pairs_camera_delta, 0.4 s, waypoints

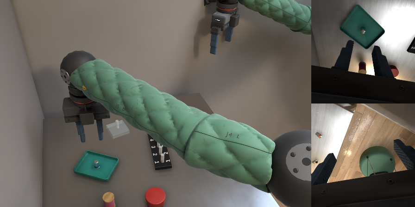R 232 -211 1073, 0 80 61, 58 -49 65, 110. L -173 88 824, 0 80 60, 99 -10 13, 36. Camera 697, 0 -80 -60

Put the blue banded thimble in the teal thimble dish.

done
